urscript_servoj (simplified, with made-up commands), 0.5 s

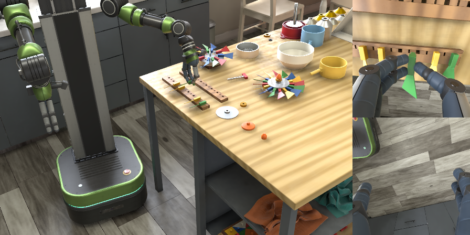R joints -4 55 20 3 -115 5, 660 -172 1046, 0 0 -100, 100 0 0, 126, tips 0 -75 146, 12 74 147, -12 74 147. L joints 44 -7 89 25 -52 137, 383 463 896, -3 0 -100, 98 19 -3, 7, tips 0 13 145, 12 -12 147, -12 -12 147. Torso joints 837. Base. Camera 1911 -129 1810, -78 26 -56, 35 93 -6
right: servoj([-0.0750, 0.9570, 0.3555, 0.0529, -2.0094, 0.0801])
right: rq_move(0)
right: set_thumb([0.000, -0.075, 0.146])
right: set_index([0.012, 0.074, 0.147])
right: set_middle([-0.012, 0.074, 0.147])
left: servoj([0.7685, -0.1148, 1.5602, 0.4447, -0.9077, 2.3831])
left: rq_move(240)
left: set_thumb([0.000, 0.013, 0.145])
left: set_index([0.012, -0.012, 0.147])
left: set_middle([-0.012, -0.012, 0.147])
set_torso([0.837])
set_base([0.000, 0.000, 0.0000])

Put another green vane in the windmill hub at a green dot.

right: servoj([-0.0750, 0.9592, 0.3508, 0.0528, -2.0070, 0.0799])
left: servoj([1.1698, -0.1394, 1.6439, 0.6251, -1.2358, 1.8786])
left: rq_move(255)
left: set_thumb([0.000, 0.004, 0.141])
left: set_index([0.012, -0.004, 0.144])
left: set_middle([-0.012, -0.003, 0.144])
set_base([0.000, 0.000, -0.0001])
